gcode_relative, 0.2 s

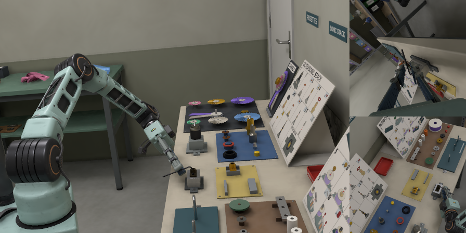R 433 198 54, 14 -91 -39, 45 41 -79, 20. Base. Camera 131 -1048 646, 23 92 -31, 96 -27 -10

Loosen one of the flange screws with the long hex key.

G91 G1 X-1.3 Y6.9 Z8.8 A3.9 B-0.5 C1.0 S20.0
